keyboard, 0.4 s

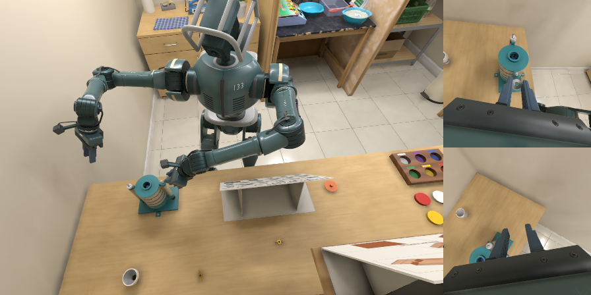R -546 659 424, -34 86 -37, -74 -1 67, 34. L -249 736 364, -69 72 11, 15 -1 99, 19. Base. Camera 983, -5 83 56, 100 6 0

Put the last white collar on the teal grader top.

L> a1 f4 x19
